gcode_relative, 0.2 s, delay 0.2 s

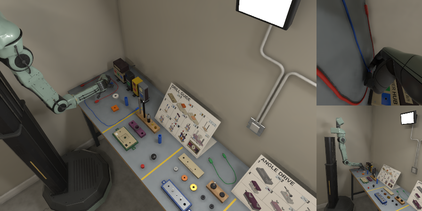R 455 425 7, 59 35 -73, -46 89 6, 0, tips 22 42 128, 25 68 131, 8 53 82, -13 48 73. Base. Camera 510 -985 1379, 15 62 -77, 97 -23 0

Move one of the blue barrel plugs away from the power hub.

G91 G1 X1.1 Y-6.4 Z8.0 A0.4 B1.9 C-4.0 S0.2
M100 (thumb) -0.9 -4.9 3.0
M100 (index) -0.7 4.8 3.1
M100 (middle) 0.0 0.6 -2.8
M100 (ring) 0.0 1.0 -2.9
